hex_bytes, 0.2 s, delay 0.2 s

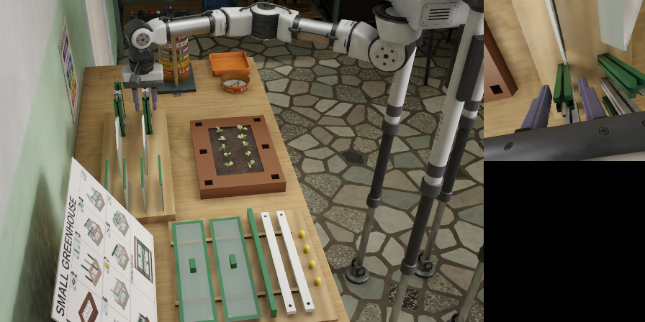R -267 891 1420, 0 100 0, -99 0 -15, 37. Base. Camera 1013, 1 61 79, 100 -1 0

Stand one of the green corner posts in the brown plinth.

8028017FC80A7F57FFFEE800800800
